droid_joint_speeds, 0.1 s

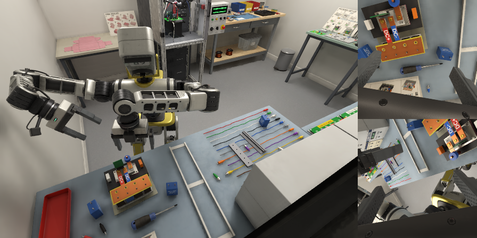R joints 150 64 -125 108 -26 73 -142, 361 -172 341, 0 71 -70, 0 -70 -71, 110. L joints 117 11 -86 82 -65 102 -105, 405 -6 289, 0 0 -100, 0 100 0, 110. Torso joints 392. Base. Camera 806 135 807, -72 3 -69, 4 100 0

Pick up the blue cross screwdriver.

[-0.03, -0.01, -0.01, -0.03, 0.01, 0.00, -0.03, 0.00, -0.01, 0.00, -0.01, -0.02, 0.00, 0.01, -0.02, 0.00, 0.000, 0.018, -0.001, -0.05]
